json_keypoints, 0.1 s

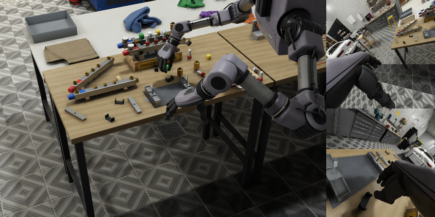R 403 -474 83, 5 4 -100, 76 64 7, 20, tips 15 30 124, 22 65 125, 5 64 125, -11 41 66, -27 38 60. L 480 400 458, 0 0 -100, -82 57 0, 96, tips 15 12 123, 26 -105 124, 5 -106 125, -16 -106 122, -40 -102 103. Base. Camera 730 1461 1335, -12 -78 -61, -99 16 -1
{"right": {"points": [397.1, -479.3, 202.4, 388.0, -487.1, 81.4, 418.3, -461.4, 84.0], "thumb": [15.2, 29.6, 124.3], "index": [22.1, 64.8, 124.9], "middle": [5.0, 64.1, 125.4], "ring": [-11.4, 40.6, 66.1], "little": [-27.1, 37.8, 59.9]}, "left": {"points": [480.2, 400.3, 578.0, 432.5, 433.3, 458.0, 527.5, 366.8, 458.0], "thumb": [15.0, 12.0, 123.1], "index": [25.9, -105.4, 124.4], "middle": [5.0, -106.2, 125.3], "ring": [-16.1, -106.3, 121.7], "little": [-39.7, -102.0, 103.2]}, "base": [0.0, 0.0, 0.000]}

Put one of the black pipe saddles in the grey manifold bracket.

{"right": {"points": [397.1, -478.9, 176.4, 388.0, -487.1, 55.4, 418.3, -461.5, 57.9], "thumb": [15.2, 28.9, 124.3], "middle": [5.0, 64.2, 125.5], "ring": [-11.3, 40.6, 65.7], "little": [-27.1, 37.8, 60.0]}, "left": {"points": [480.3, 400.2, 578.1, 432.6, 433.1, 458.0, 527.6, 366.6, 458.1], "thumb": [15.0, 11.9, 123.1]}, "base": [0.1, 0.0, 0.000]}
